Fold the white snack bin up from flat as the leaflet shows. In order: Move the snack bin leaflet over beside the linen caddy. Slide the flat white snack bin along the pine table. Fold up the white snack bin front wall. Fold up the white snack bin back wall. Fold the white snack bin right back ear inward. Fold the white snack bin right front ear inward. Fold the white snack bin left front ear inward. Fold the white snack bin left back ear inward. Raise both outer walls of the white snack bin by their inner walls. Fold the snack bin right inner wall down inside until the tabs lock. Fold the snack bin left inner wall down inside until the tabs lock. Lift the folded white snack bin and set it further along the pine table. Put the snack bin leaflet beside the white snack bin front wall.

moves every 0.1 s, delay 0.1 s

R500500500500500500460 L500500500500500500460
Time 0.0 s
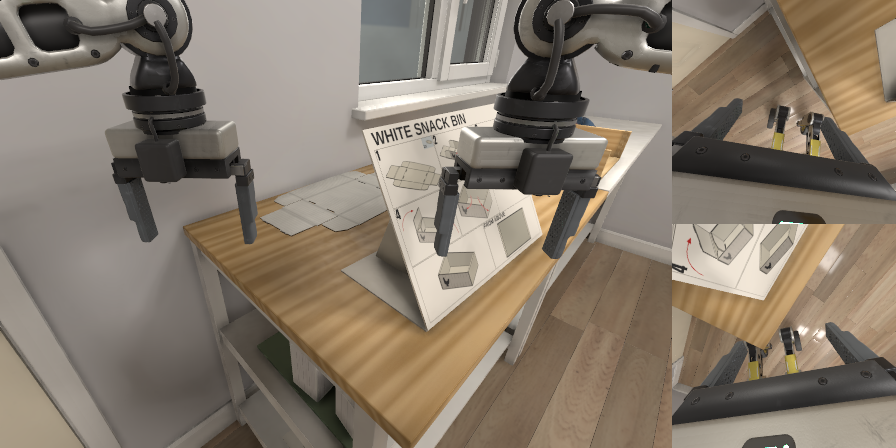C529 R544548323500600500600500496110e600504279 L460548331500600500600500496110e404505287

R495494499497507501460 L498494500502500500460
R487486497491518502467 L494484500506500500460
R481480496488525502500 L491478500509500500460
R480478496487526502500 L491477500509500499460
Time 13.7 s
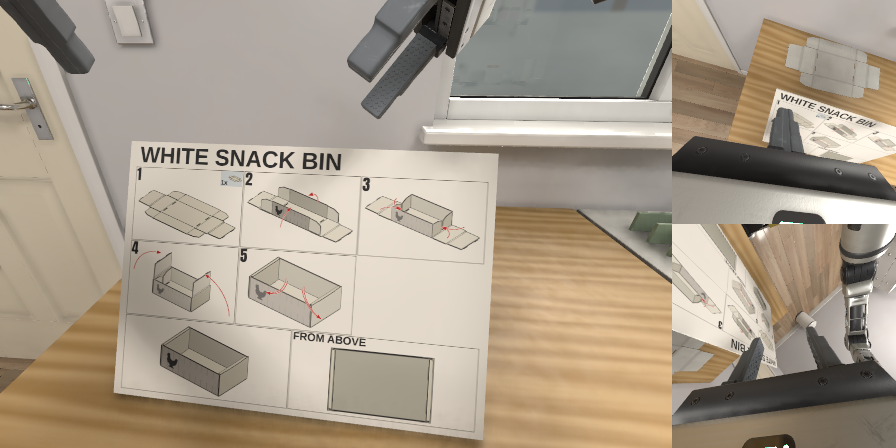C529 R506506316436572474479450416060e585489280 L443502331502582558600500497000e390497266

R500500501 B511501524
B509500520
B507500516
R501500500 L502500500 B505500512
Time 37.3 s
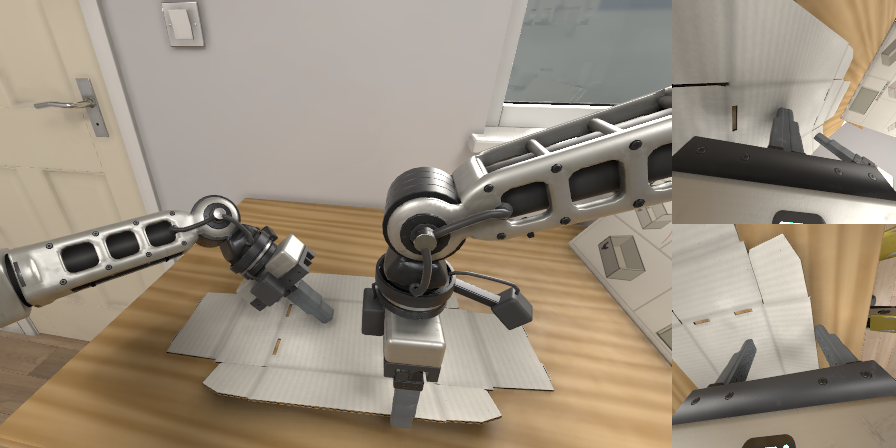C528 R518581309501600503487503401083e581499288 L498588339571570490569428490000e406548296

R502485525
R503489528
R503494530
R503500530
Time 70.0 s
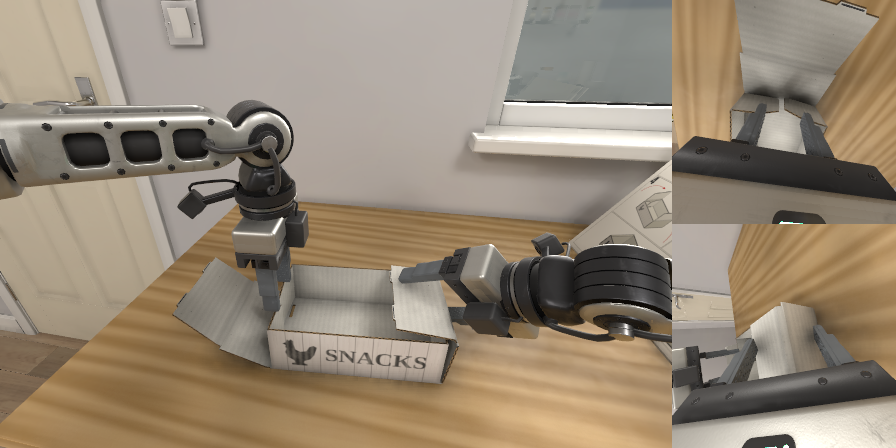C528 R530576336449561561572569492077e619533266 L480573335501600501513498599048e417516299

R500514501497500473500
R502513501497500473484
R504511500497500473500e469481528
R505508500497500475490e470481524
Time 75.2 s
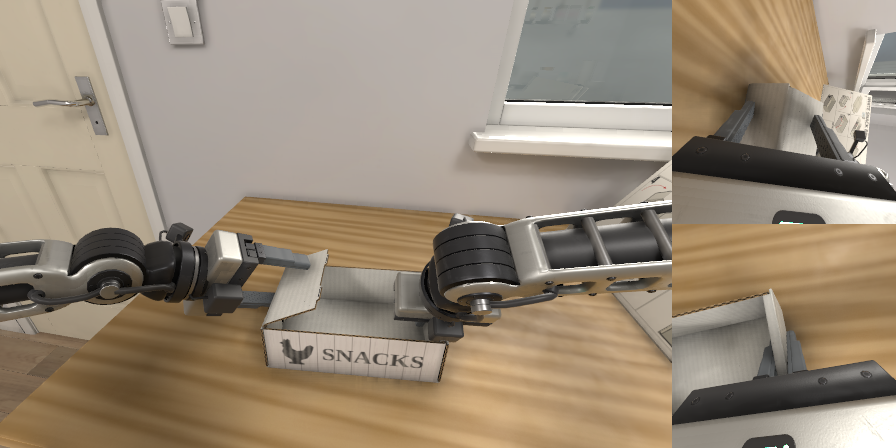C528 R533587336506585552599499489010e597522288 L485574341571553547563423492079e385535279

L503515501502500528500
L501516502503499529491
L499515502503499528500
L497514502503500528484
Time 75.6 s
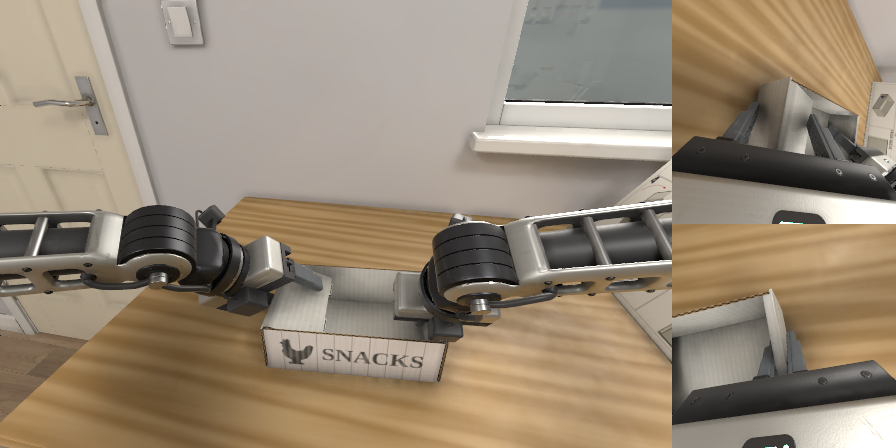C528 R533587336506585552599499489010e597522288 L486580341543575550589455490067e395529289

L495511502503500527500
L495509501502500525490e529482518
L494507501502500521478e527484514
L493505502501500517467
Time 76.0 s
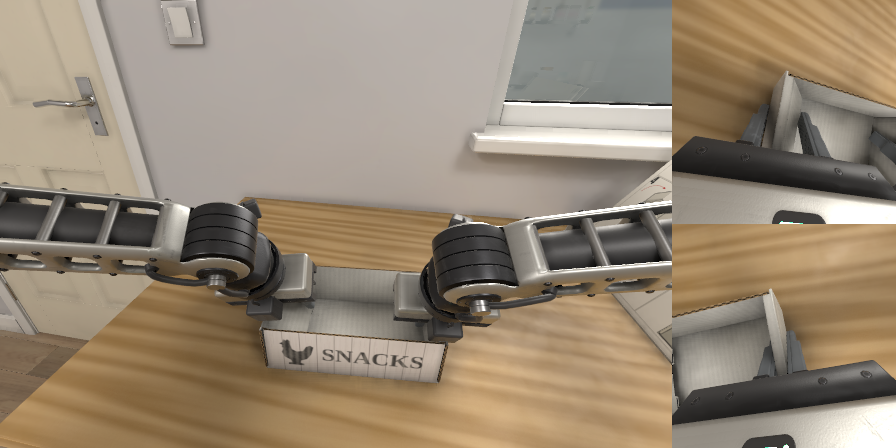C528 R533587336506585553599499489010e597522288 L484584342513583554599491489030e408522297

L494502502500500510500
L493502501
L494504501
L496506501
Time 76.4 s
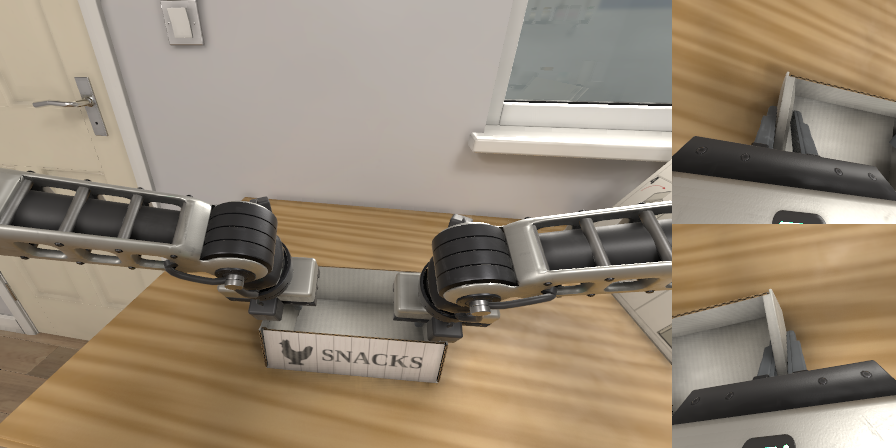C528 R533587336506585553599499489010e597522288 L482583342507584554599499489019e410521297

L497511501
L497516501
L497521501
L497526501
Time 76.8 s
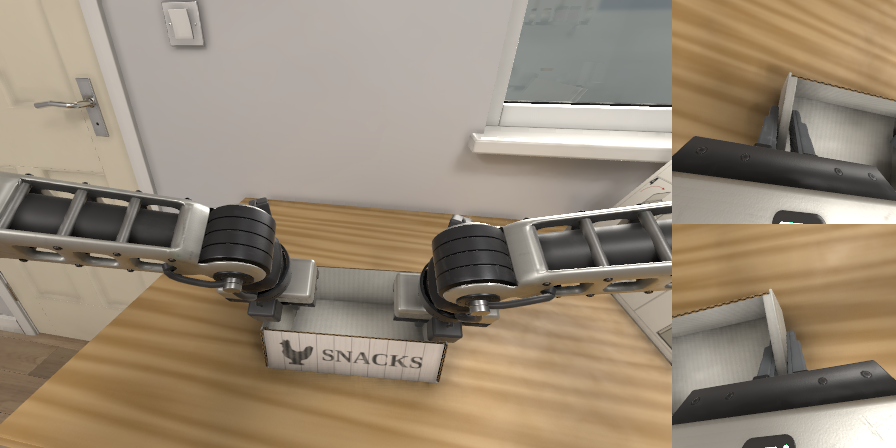C528 R533587336506585553599500489010e597522289 L482584343507583556599499489016e409521298

L497529501
L499527500
L499525500
L499524500497500501495
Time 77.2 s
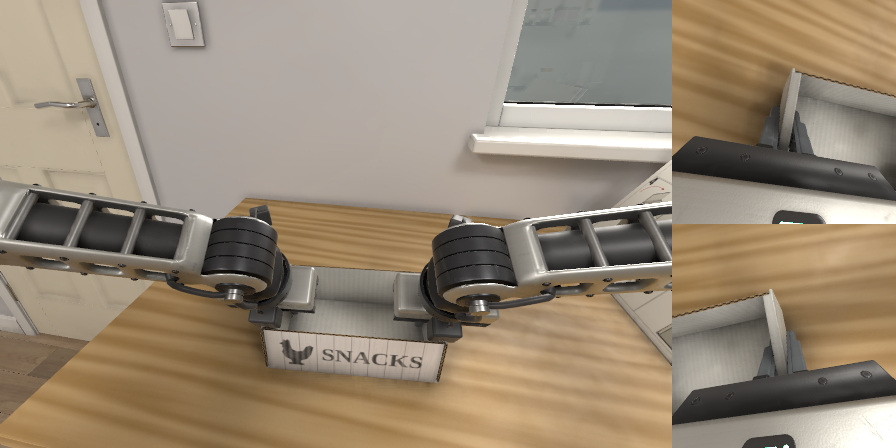C528 R533587337506585553599500489010e597522289 L482586343507582556599500489014e410522298

hold
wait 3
L499516500
L499508500
L499503500
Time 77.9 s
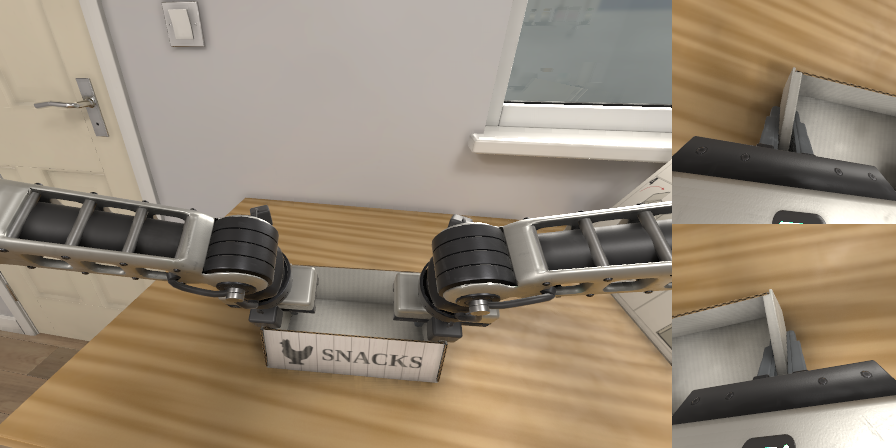C528 R533587336506585553599500489010e597522289 L482586343506583555599500489013e410522298

L499498501
hold
L501498501
hold
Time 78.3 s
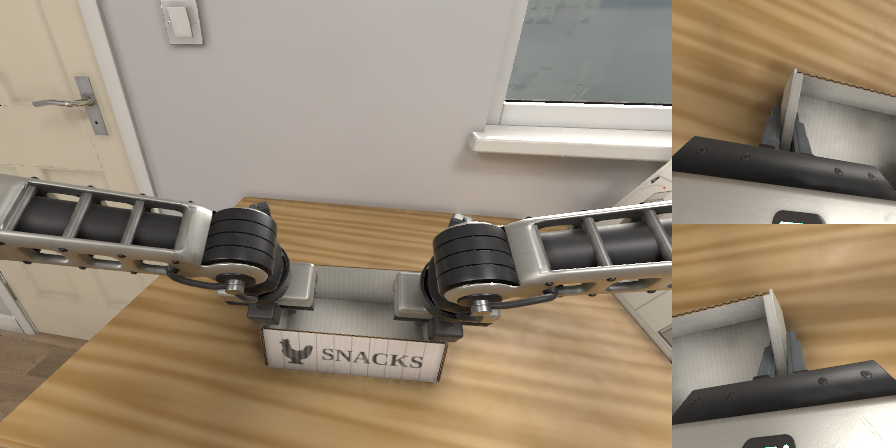C528 R533587336506585553599500489010e597522288 L481585342506584553599500489011e410521297

hold
L500499501501501500496
L500499501501501500504
hold
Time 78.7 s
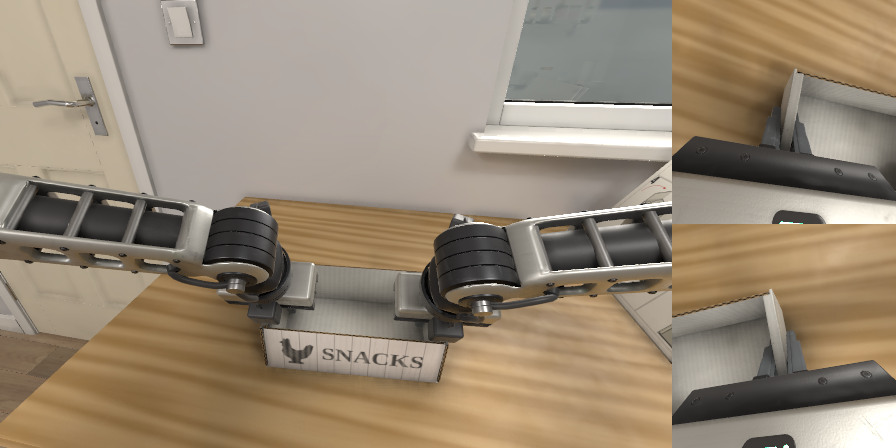C528 R533587336506585553599500489010e597522288 L481585342505584553599500489010e410521297

L501501501501500499504
L501502500
L501503500
L501506501
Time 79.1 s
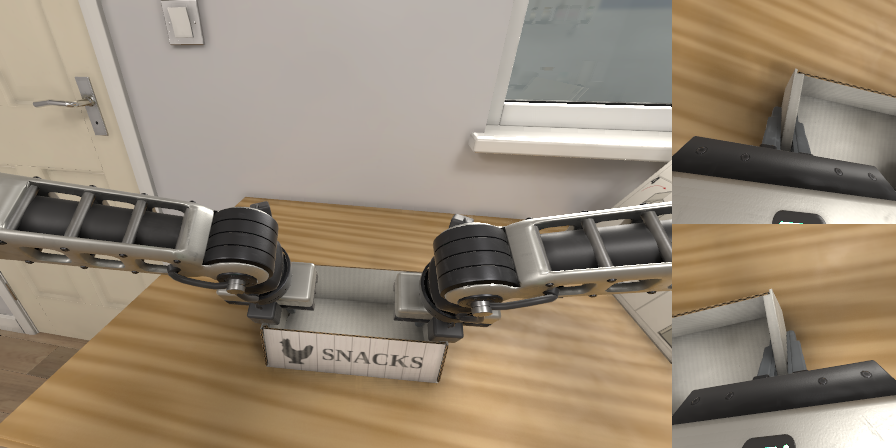C528 R533587336506585553599500489010e597522288 L481585342505584553599501489009e410521298

L501509501
L501512500
L501516500
L501520500
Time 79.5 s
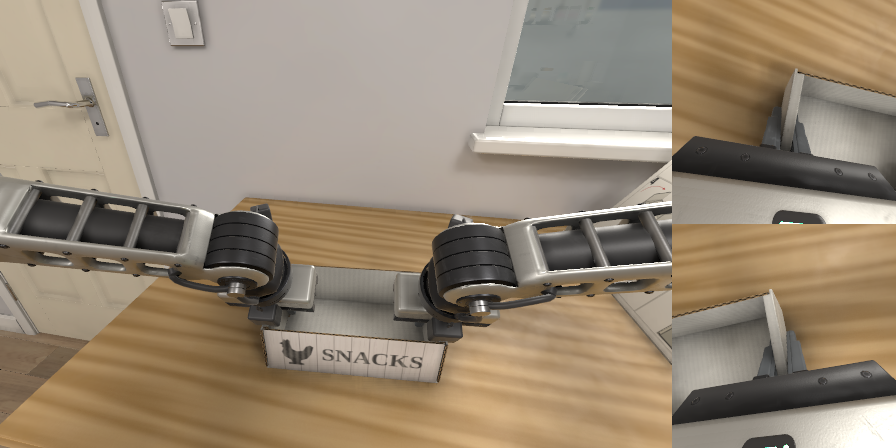C528 R533587336506585553599499489010e597522289 L481586343506584554599500489009e410522298

L501523500
hold
L501523500
hold
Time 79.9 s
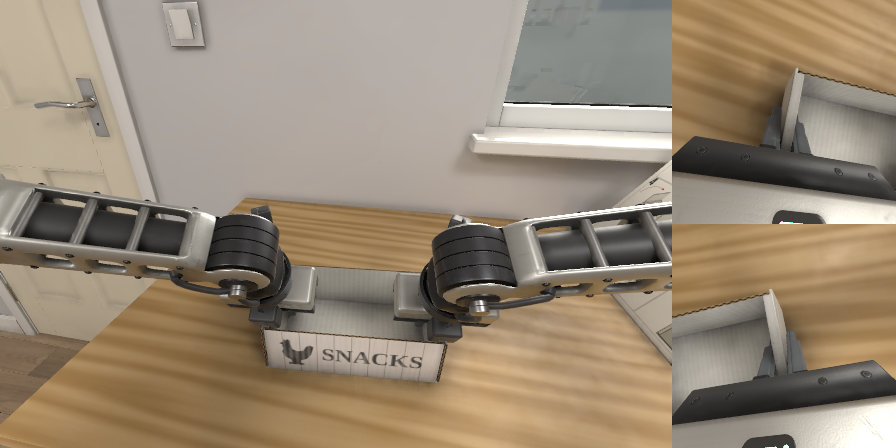C528 R533587337506585553599499489010e597522289 L481587343505584554599501489009e410523298

hold
hold
hold
L500502502
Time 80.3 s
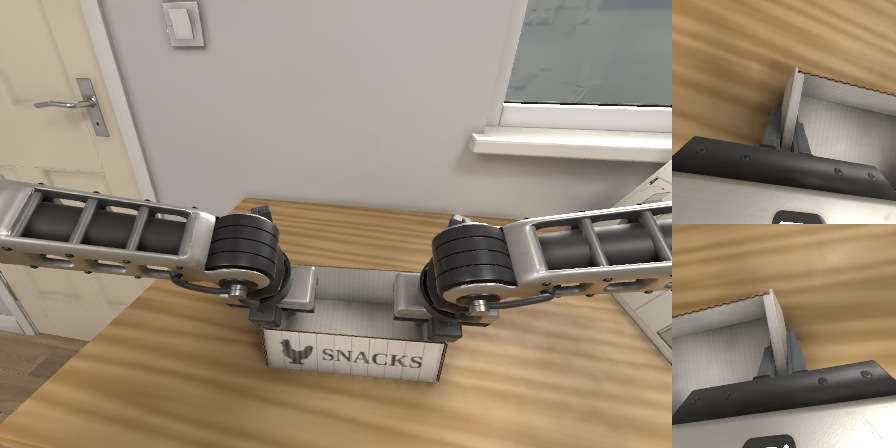C528 R533587337506585553599499489010e597522289 L481587343505584554599500489009e410523298

hold
hold
hold
hold
L500501501500500500500
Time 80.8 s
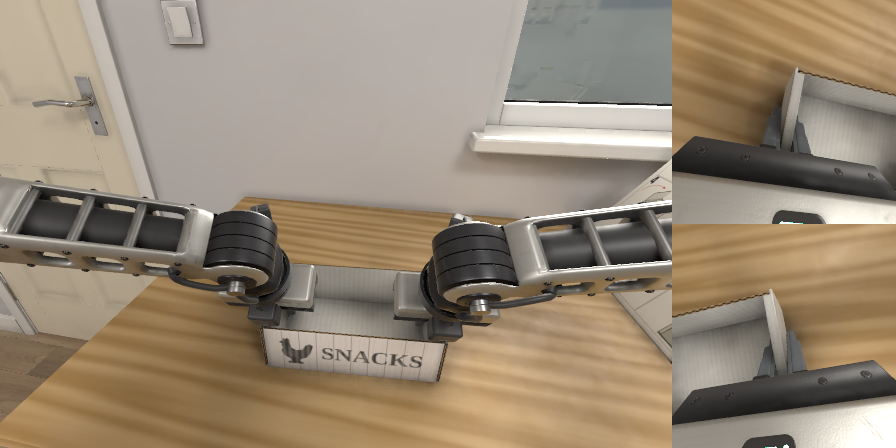C528 R533587336506585553599499489010e597522288 L481586343506584553599500489009e410522298

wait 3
L500502501500500500508
L500510500
L500519499501500500500
L500522499
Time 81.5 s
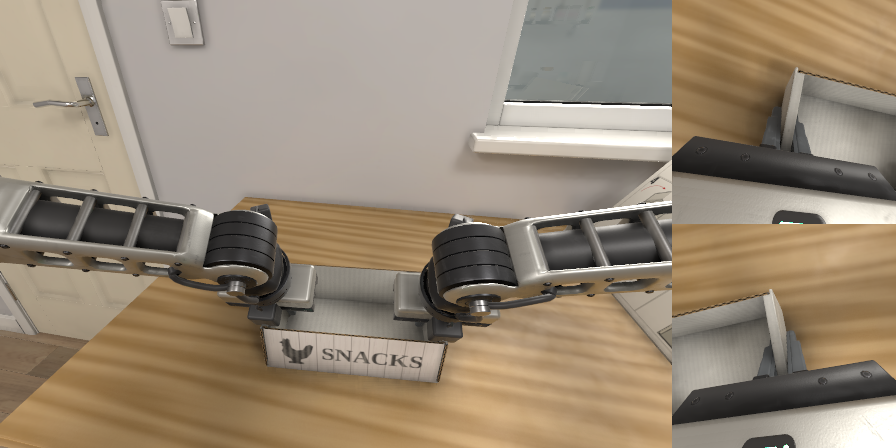C528 R533587336507585553599499489010e597522288 L481587343506584553599500489009e410523298

L500523499
R500507502
hold
hold
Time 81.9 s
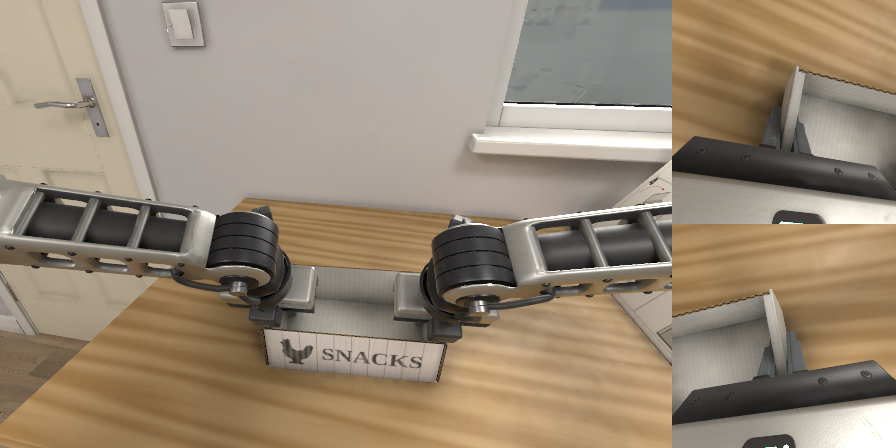C528 R533587337507585553599499489010e597522289 L481587343506585552599500489010e410523298

R500500502 L500507500
R500494503 L500494501
R502488510 L502487508
R504487518 L504486517
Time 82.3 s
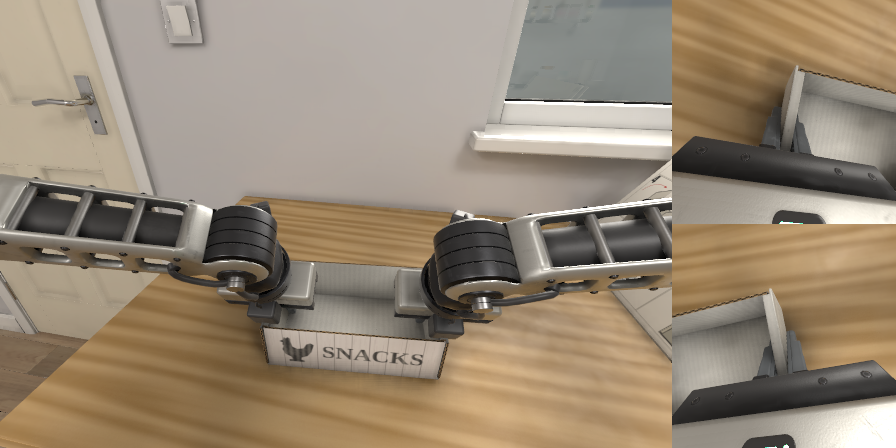C529 R534585337506584554599499489010e597521288 L481585343506585553599500489010e410522297

R506493528 L506492527
R507499535 L508497535
R508501537 L509500538
R508501538 L509500538
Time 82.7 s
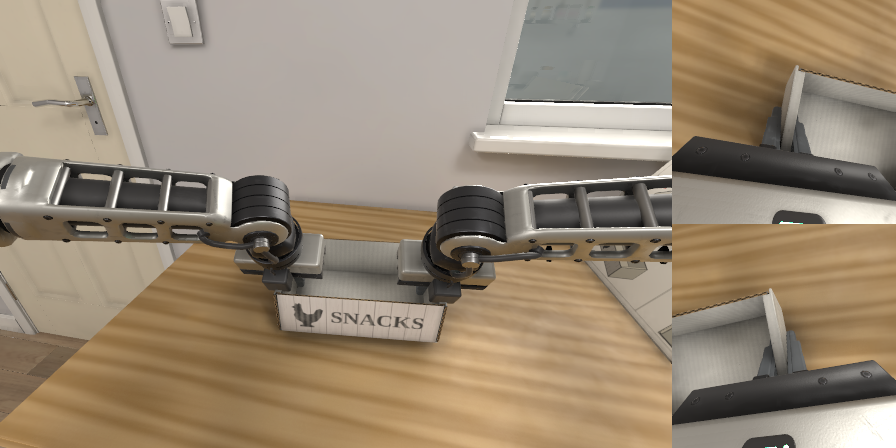C529 R536582350506584554599500489010e597521288 L484582355506584553599500489009e414522299

R508500538 L509500538
R508500538 L509500538
R508500538 L509500538
R508501536 L509501536
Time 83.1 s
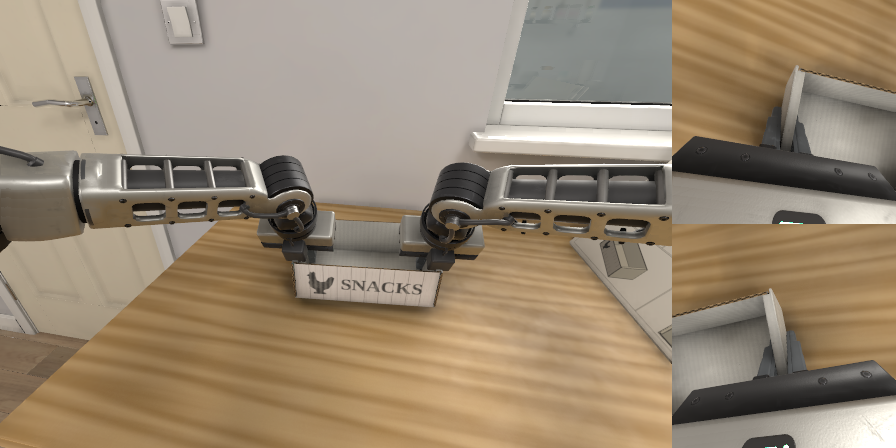C529 R541582369506584554599500489010e591524292 L488582374506584553599500489009e427525304

R507505529 L507505529
R505509521 L505508521
R503511511 L503510511
R501510503 L502510504
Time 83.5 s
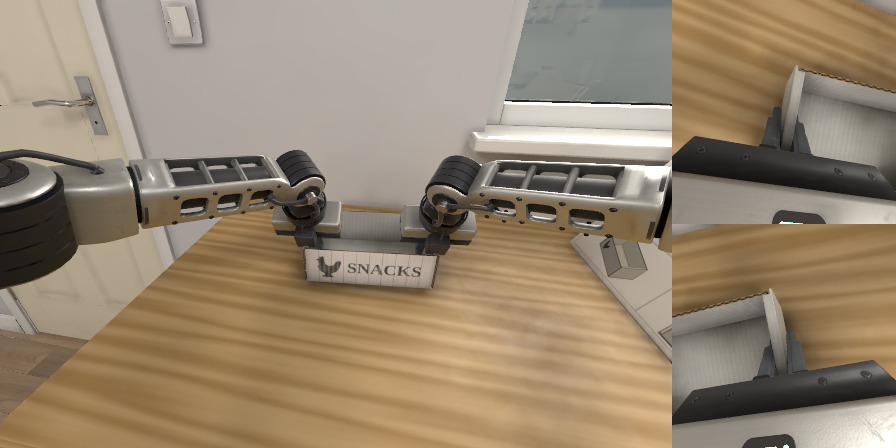C529 R543585378506584554599500489010e587527295 L490585384506584554599500489009e435529306

R500506500 L501506500
hold
hold
hold
R500503500500500500535 L501502499501500500535
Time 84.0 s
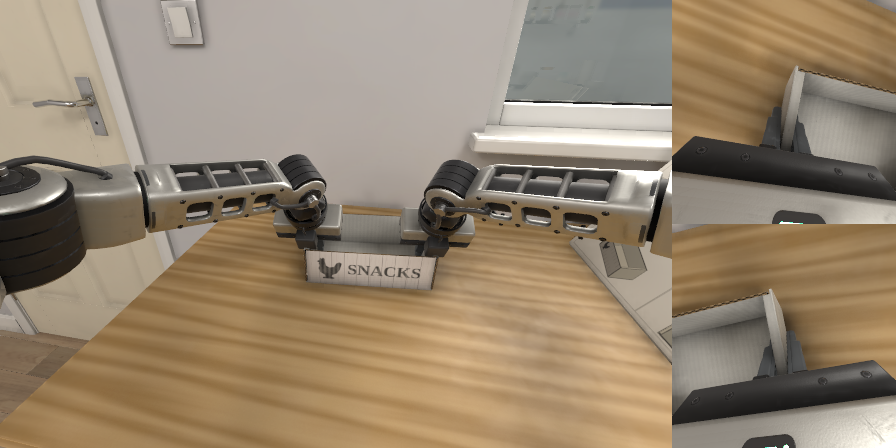C529 R543586379506584554599500489010e586528295 L490586384506584553599500489009e435530306

R500500500 L501500500
R500491499 L500491500
R500480498501501500516 L500480499
R500467493 L499467492
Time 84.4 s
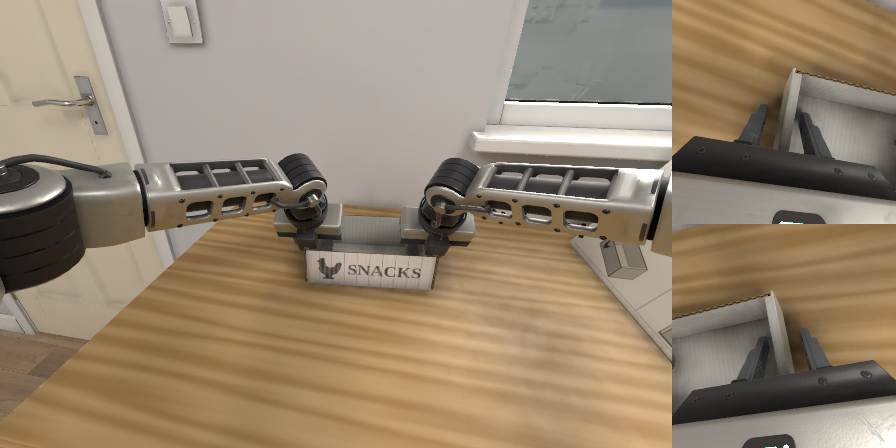C529 R543585378506584553599500489045e586527295 L491585384506584554599500489044e435529306

R501459488500501500500 L496459484
R507457485500506503500 L492460474
R514458484500512507500e515478486 L489467467498500500500
R520461484499520511500 L486475462494499500500
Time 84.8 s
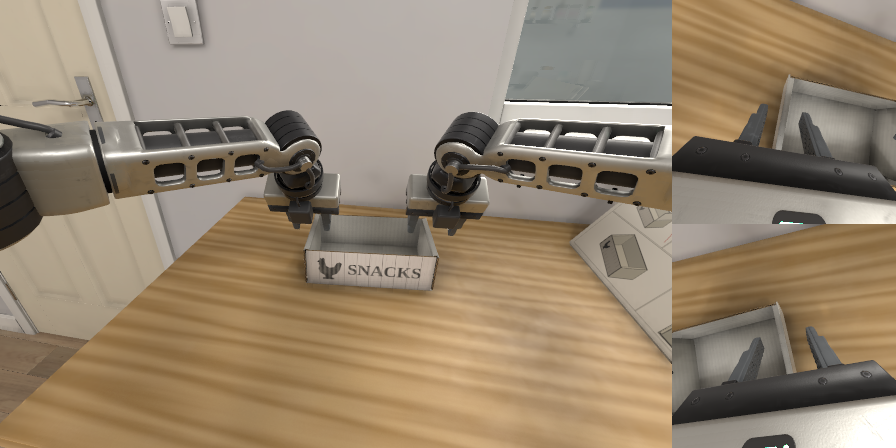C529 R544568374506584554599502485060e590519292 L489569377506584554599500489044e428520304

R524463485499526515500 L484480458492499501500e477481487
R527465485498528517500 L482483457491499501500
R530466485498528517500 L482484457490499501500
R530466486498528517500 L482486457490499501500
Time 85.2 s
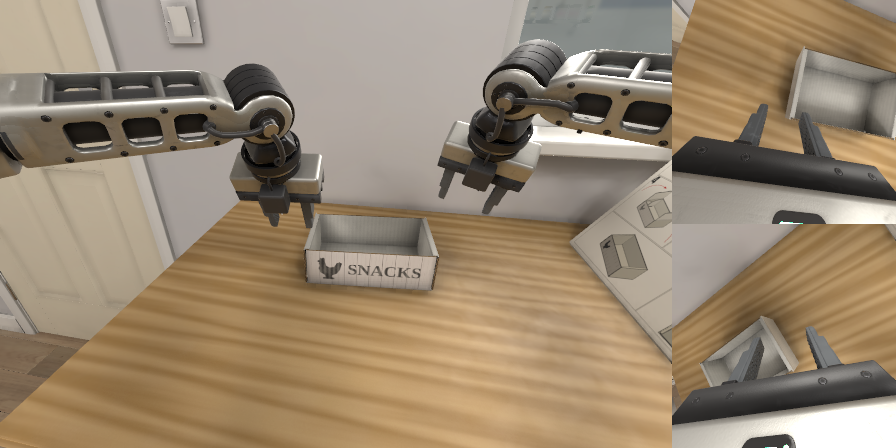C529 R556549366507587550581524447060e599511283 L481558357505589545600500490044e414511296

R531467486498529517500 L482487456490499501500
R532468486498529518500 L481487455490498501500
R532469486498529518500 L481487455490498501500
R534471485497528518500 L482487456490499501500e481493483
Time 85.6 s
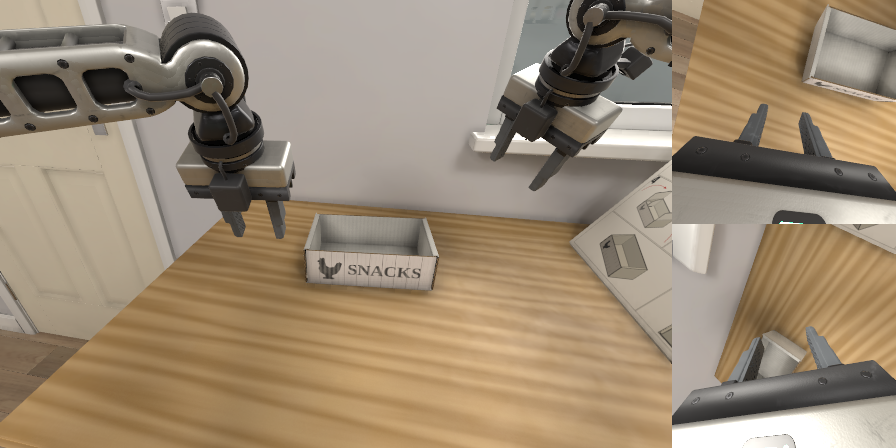C529 R570535359504589545542539418060e605508276 L473551338503595532600500492044e405508290

R534472484497528519500 L481488456490499500500e482493482
R536474484498529520500 L481488456490499501500
R537476484498529520500 L481487455490499501500
R539479483497529520500 L482487455490499501500
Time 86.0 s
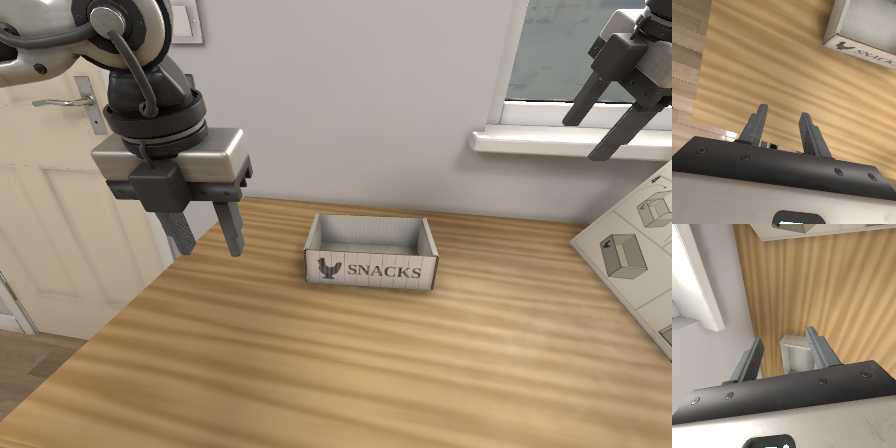C529 R583524353497591542497542409060e609507271 L465546321502598521600500494044e399506284

R539481482497529520500 L483488459491498501500
R540483482497529521500e511499482 L489493475494499500500
R541486482497529521500 L496498491497500500500
R543489482497529521500
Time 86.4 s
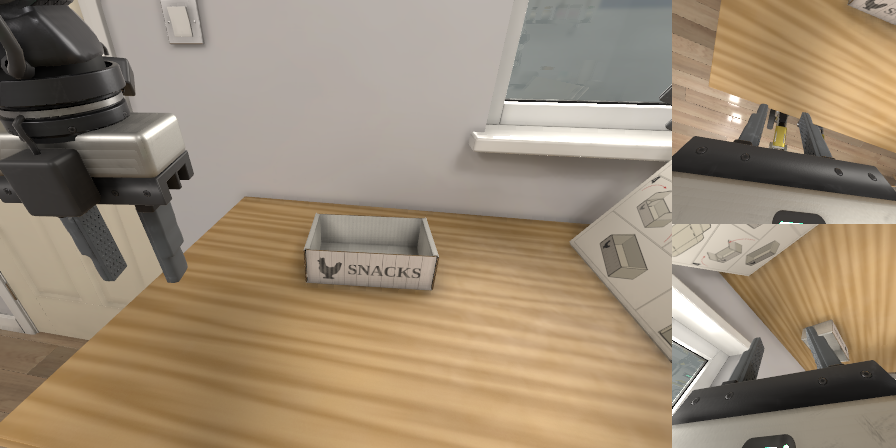C529 R603514344485589542440526424060e615507262 L458541305501600510600500495044e392506277

R543491482498529522500
R543492482498530523500
R544493483498530523500
R544494485497529523500
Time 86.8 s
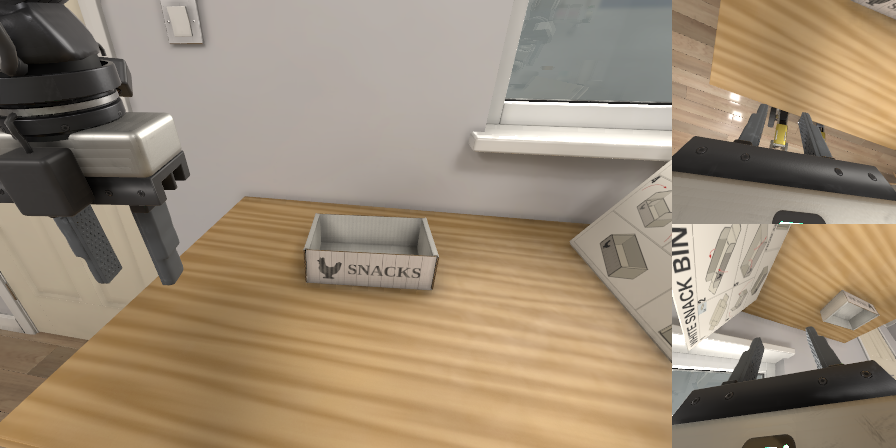C529 R622510336475584549409497459060e619510255 L458541305500600509600500495044e392506277

R545496487497529523500
R545498489498530524500
R545502490499528523500
R539513492499520516500
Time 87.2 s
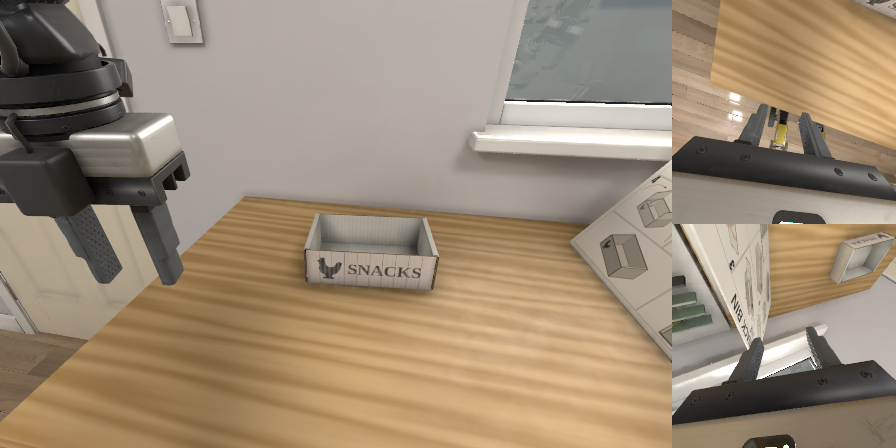C529 R639508331470576557406465497060e620509254 L458541305500600509600500495044e392506277

R530521495499512508500
R517516498499505503500
R505505499
hold
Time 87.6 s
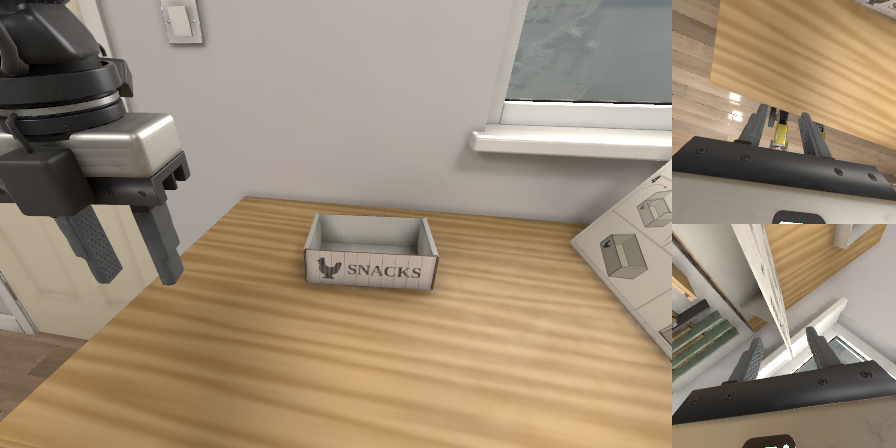C529 R652515328469572563415450516060e620511254 L458541305500600509600500495044e392506277

hold
hold
hold
R500499500
hold
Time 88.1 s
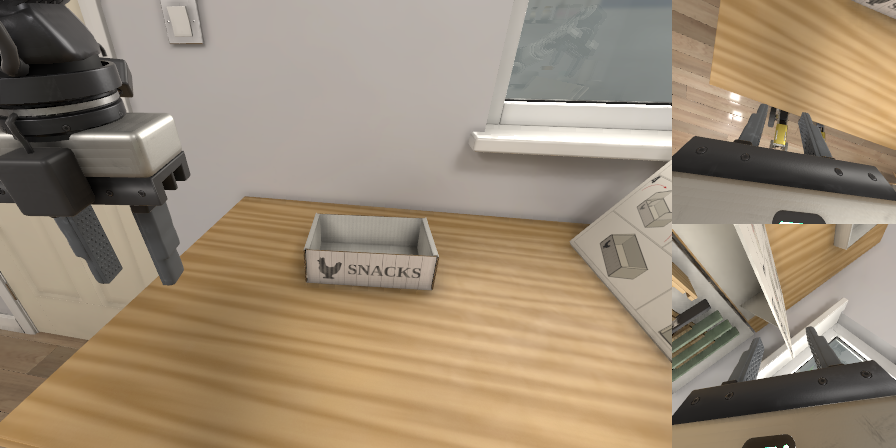C529 R652515328470572562415450516060e620511254 L458541305500600509600500495044e392506277

hold
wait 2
Re501498495
hold
Re499496495
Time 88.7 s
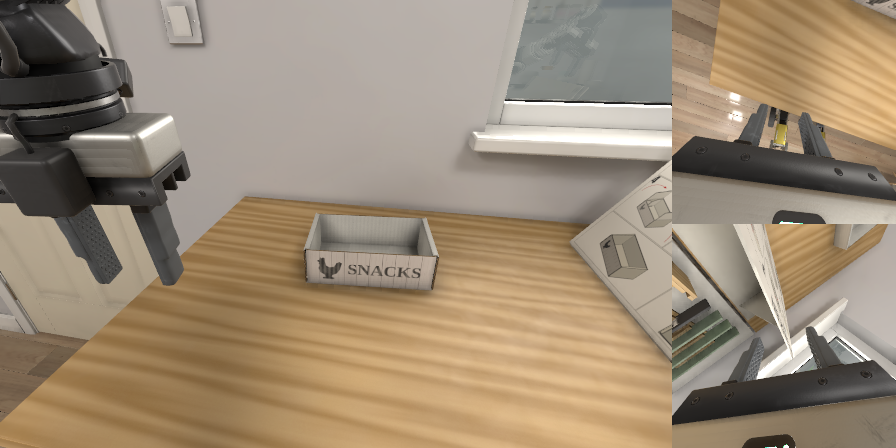C529 R652515328470572562415450516060e620510253 L458542305500600509600500495044e392506277

hold
Re498495496
hold
Re498494496
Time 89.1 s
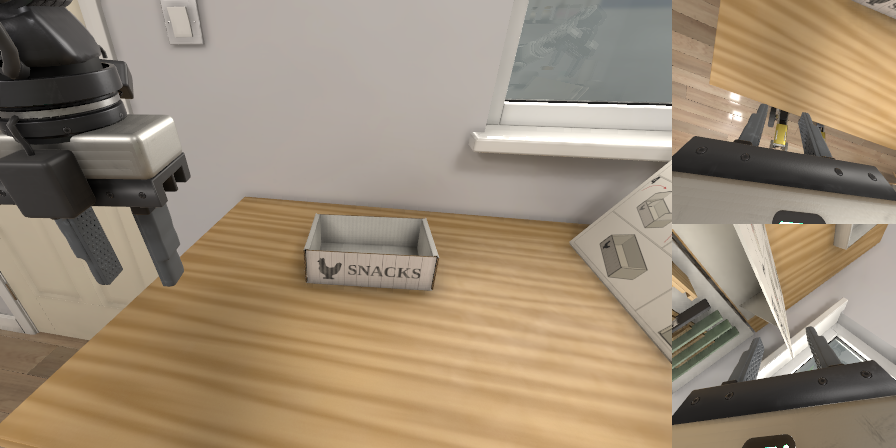C529 R652515328470572562415450516060e620508252 L458542305500600509600500495044e392506277

hold
Re497494497
hold
hold
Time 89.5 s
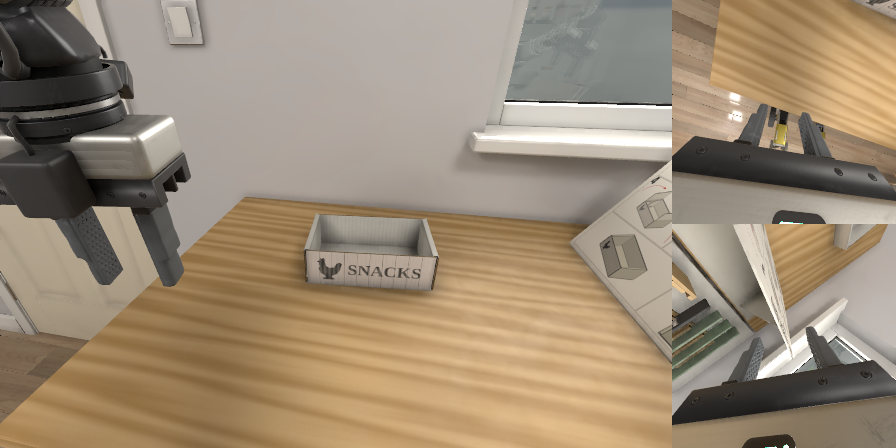C529 R652515328470572562415450516060e620506251 L458542305500600509600500495044e392506277

hold
hold
R497511506
R494521512
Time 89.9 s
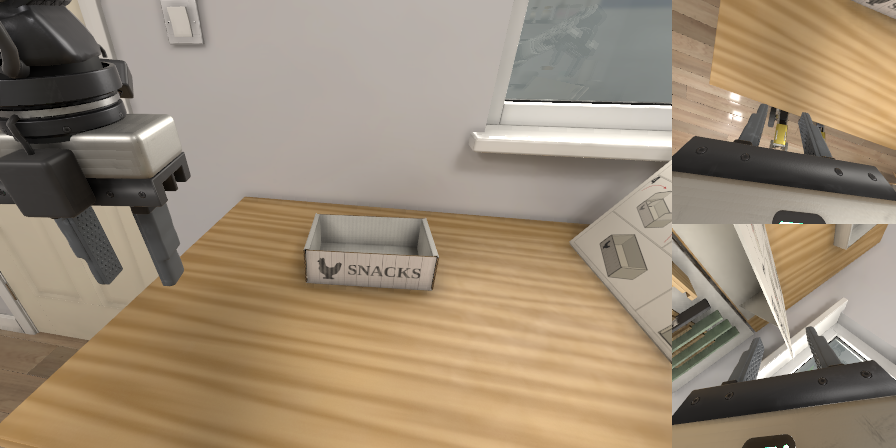C529 R652516329470572562415450516060e620507250 L458542305500600509600500495044e392506277

R494525514501501500500e511519492
R494523513
R494519512
R494514511500500500470
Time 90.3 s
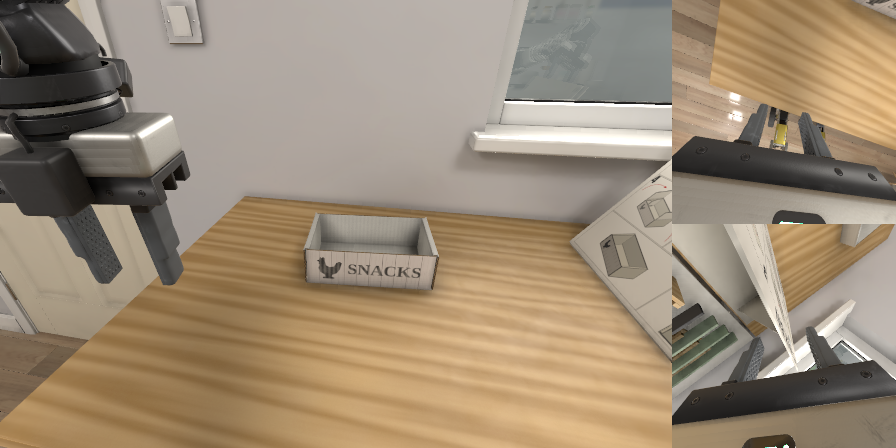C529 R649525334470572563415450517060e623512248 L458541305500600509600500495044e392506277

R496509508
R498505504
hold
hold
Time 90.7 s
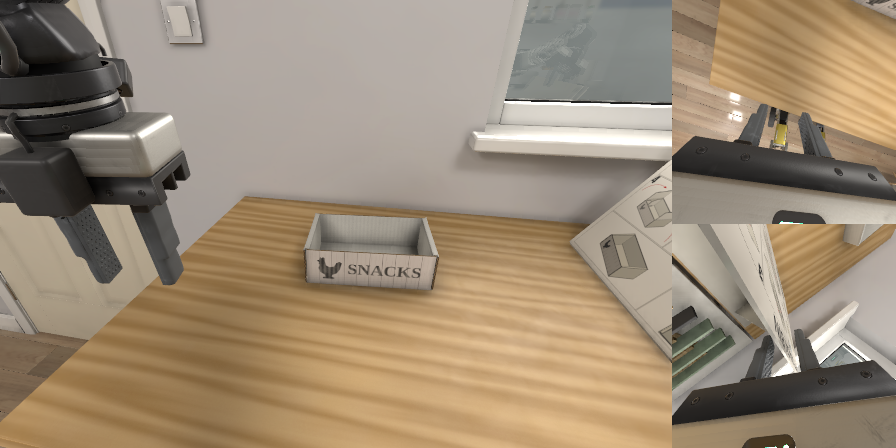C529 R648529337470572563415450517030e624514248 L458541305500600509600500495044e392506277

R501500500500500500470
hold
R500500500
hold
hold
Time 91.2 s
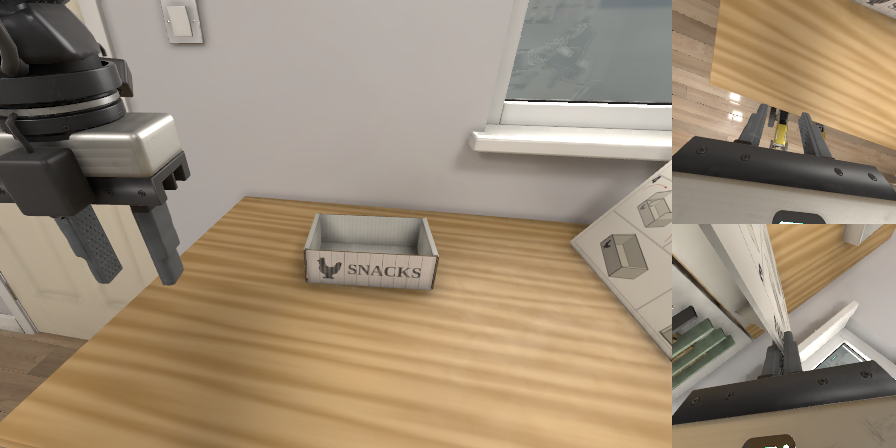C529 R648529337470572563415450516003e624514248 L458541305500600509600500495044e392506277

hold
R500493500
R499487500500499500500
R492485497500496501500
R486488494500493501500
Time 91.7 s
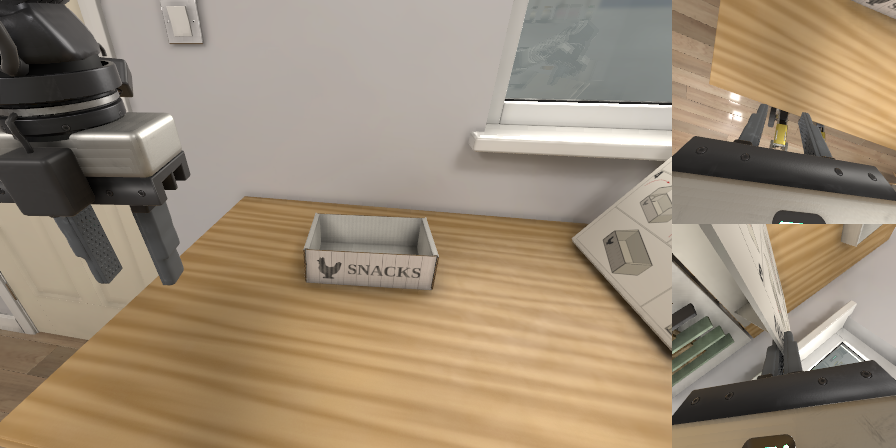C529 R648525337470572562414451515003e623512250 L458541305500600509600500495044e392506277

R479493490501489501500
R471497487501485501500
R466499483500481500500
R462499481500478500500
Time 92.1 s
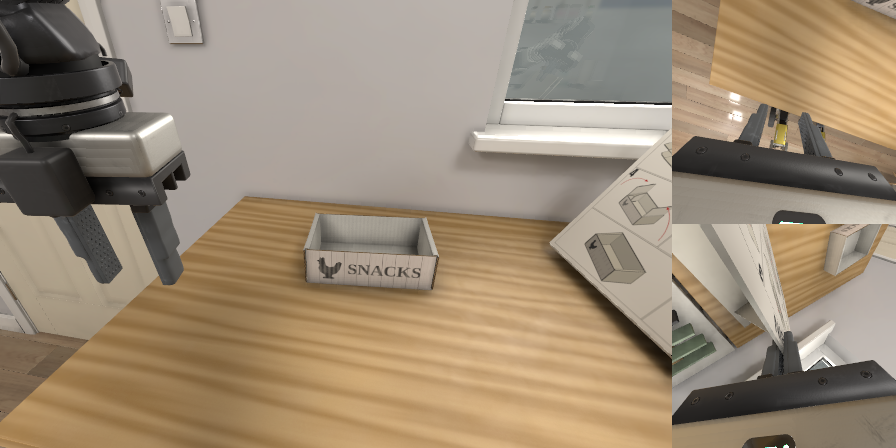C529 R637523332458572555413450499003e623513247 L458541305500600509600500495044e392506277

R461499481500477501500
R462499481500476501500
R463499482500476501500
R463500484500476501500e499498502
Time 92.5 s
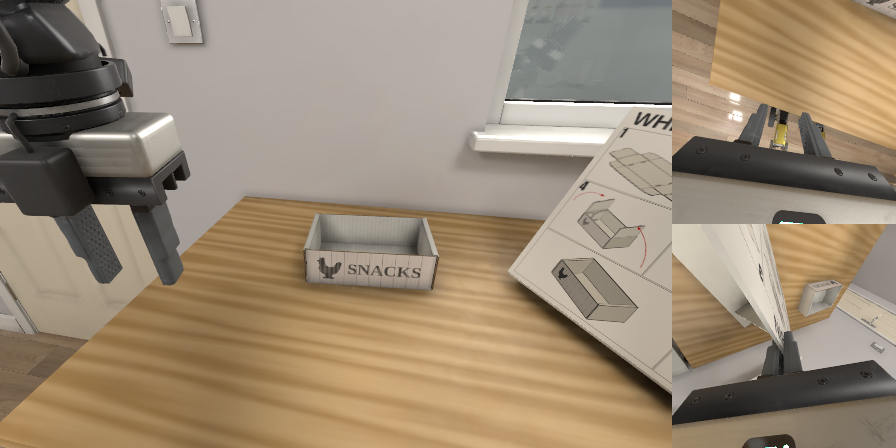C529 R618523323439572534421450464003e625515245 L458541305500600509600500495044e392506277

R463499485500476501500e498497504
R463499485500476500500e497496506
R462500487500477500500e496494507
R460499489500477500500
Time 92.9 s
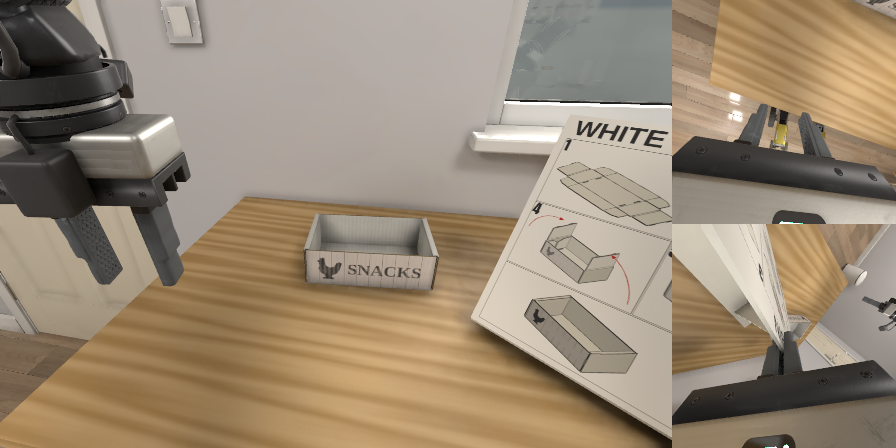C529 R601523317431572510439450438003e624513247 L458542305500600509600500495044e392506277

R456499490499477500500
R451499492499477500500
R448499496500478500500
R446499499500481500500 L500500500
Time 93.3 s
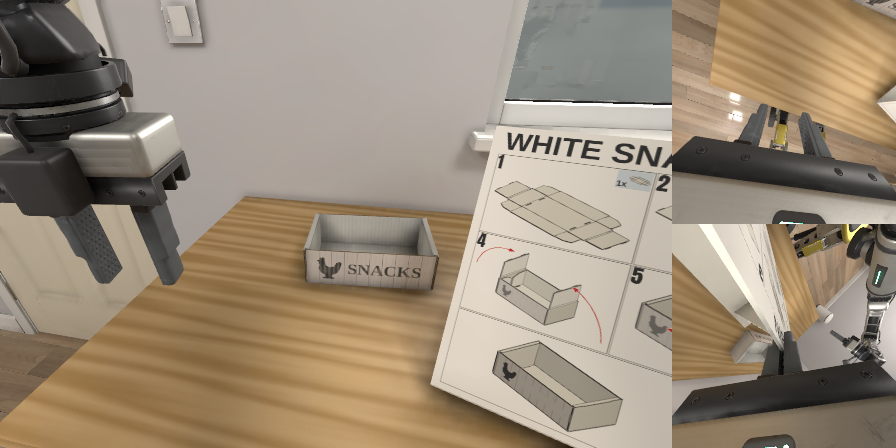C529 R583523314431572488461451422003e621511252 L458541305500600509600500495044e392506277

R445499502499484500500e483486523
R446499504499487500500e480485524
R446499507500491500500e478486525
R446499509500493500500e476488525
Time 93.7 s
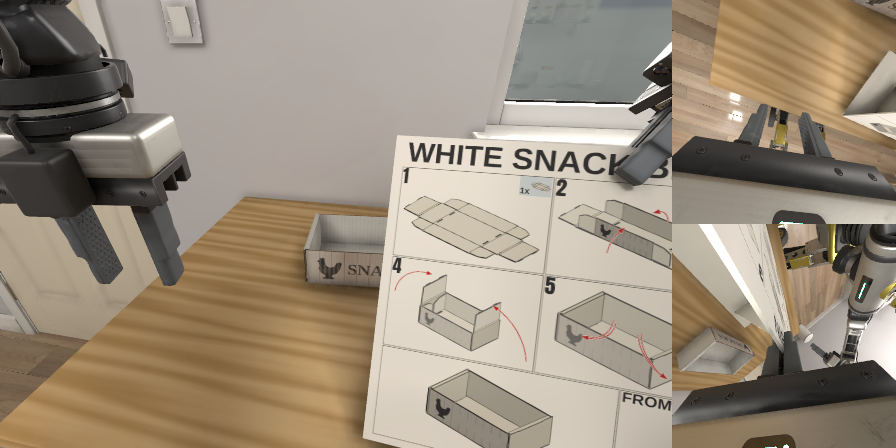C529 R556523315436572472482451415003e612504265 L458542305500600509600500495044e392506277

R445499511500496500500e473488526
R445499513499498500500e471490525
R446498513e469491525
R446499514500501500500e467491523
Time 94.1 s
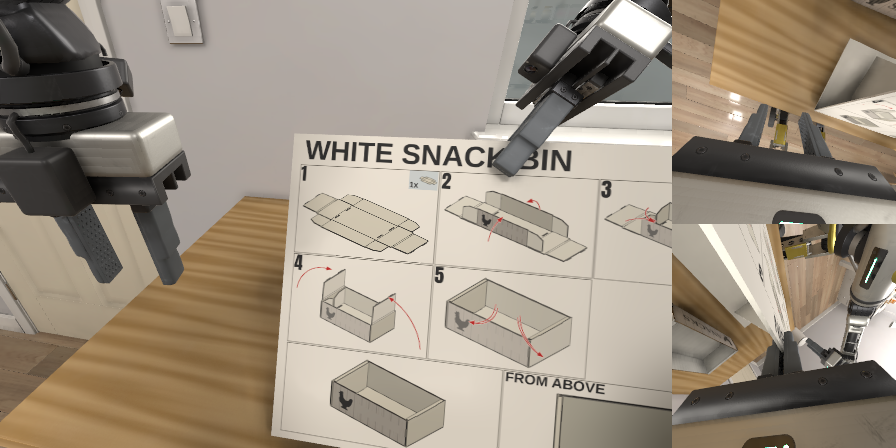C529 R534523320438572469486450414003e603501273 L458541305500600509600500495044e392506277

R446499515500503500500e465492521
R448499516500504500500e464494520
R454500514500504500500e467496518
R462502512500504500500e473498513
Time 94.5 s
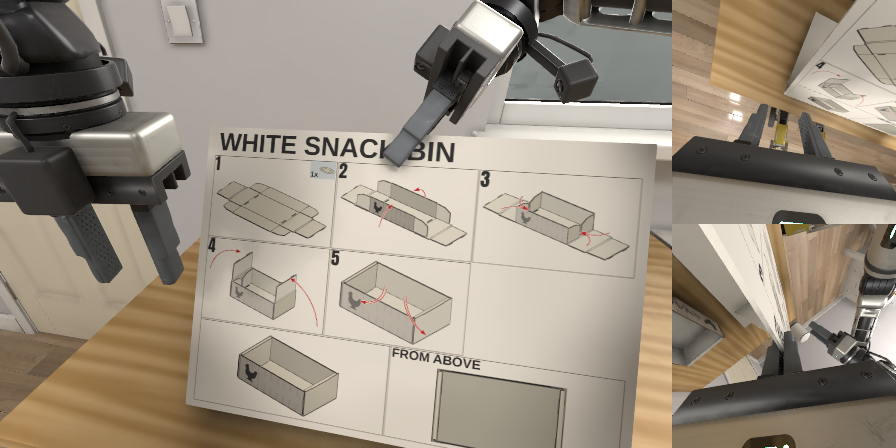C529 R511523326437572471483451415003e588497283 L458541305500600509600500495044e392506277

R472505509e480501510
R481507507499502500500e486502507
R491508504
R498508501
